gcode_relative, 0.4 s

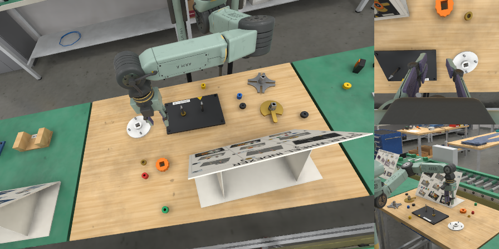R 657 -279 133, -1 0 -100, -2 -100 0, 44. Base. Camera 1009 -138 674, -50 -6 -86, 13 98 -14

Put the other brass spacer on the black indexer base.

G91 G1 X72.5 Y-72.7 Z-23.1
